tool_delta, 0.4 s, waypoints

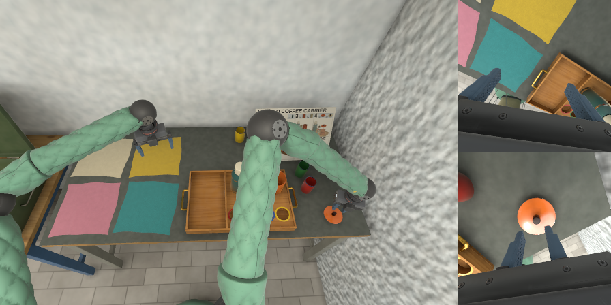R 532 987 395, 0 100 1, 95 0 -30, 34. L -274 775 557, 0 100 0, 94 0 34, 110. Base. Camera 1902, 2 82 58, 100 -3 0

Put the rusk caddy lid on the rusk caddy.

R501504516500500500500 L500500500500500500500 B500500500
